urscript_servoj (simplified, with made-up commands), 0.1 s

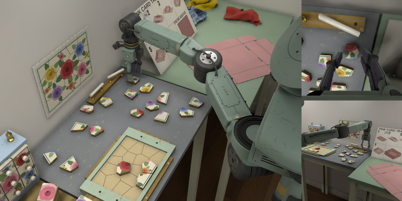R joints 52 102 -95 46 -78 94 -11, 821 -331 44, 0 0 -100, 8 -100 0, 53. Torso joints 569. Base. Camera 176 680 976, 36 -65 -67, -88 -48 -1
servoj([0.9126, 1.7724, -1.6643, 0.8056, -1.3622, 1.6482, -0.1863])
rq_move(142)
set_torso([0.569])
set_base([0.000, 0.000, 0.0000])

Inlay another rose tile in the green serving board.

servoj([0.9073, 1.7663, -1.6677, 0.7970, -1.3648, 1.6435, -0.1814])
rq_move(150)
